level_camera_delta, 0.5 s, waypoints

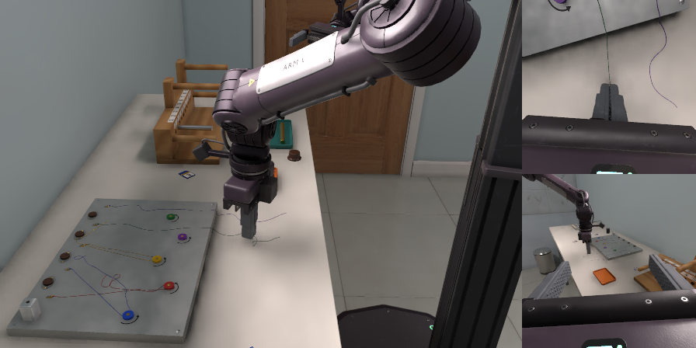R 133 288 1189, -52 7 -85, -85 -10 51, 110. L -20 501 715, -2 100 3, 39 -2 92, 1. Base. Camera 1327, 0 48 88, 100 0 0

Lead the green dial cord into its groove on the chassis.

R500500500 L518496535505431503504 B500500500
